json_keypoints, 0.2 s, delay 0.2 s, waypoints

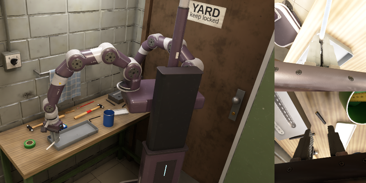R 448 75 115, 1 14 -99, -92 -39 -7, 32. L 13 590 81, -2 -10 -100, 61 79 -9, 8. Base. Camera -1143 556 1011, 84 -29 -47, -27 -96 11
{"right": {"points": [447.4, 57.8, 233.8, 472.3, 85.3, 116.8, 424.6, 64.9, 113.4]}, "left": {"points": [15.3, 601.6, 200.9, 21.6, 600.8, 80.2, 4.6, 579.0, 82.7]}, "base": [0.0, 0.0, 0.000]}

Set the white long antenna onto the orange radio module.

{"right": {"points": [431.4, 37.9, 260.8, 457.3, 70.0, 145.2, 405.2, 69.2, 145.0]}, "left": {"points": [72.5, 529.9, 247.8, 72.8, 510.0, 129.1, 68.6, 491.1, 133.9]}, "base": [-0.1, -0.3, 0.000]}
